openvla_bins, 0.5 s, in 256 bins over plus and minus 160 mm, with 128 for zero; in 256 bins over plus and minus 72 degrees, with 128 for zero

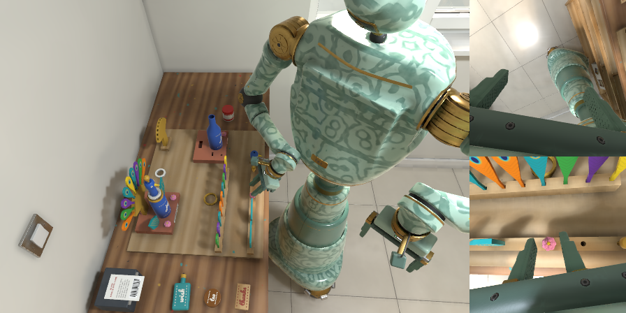R 73 123 1208, -51 56 65, -12 -80 59, 34. L 359 217 740, 5 60 80, -70 -55 45, 110. Base. Camera 1126, -5 -60 -80

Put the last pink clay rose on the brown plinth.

129 136 135 128 128 128 79 128 128 128 128 128 128 255 128 128 128
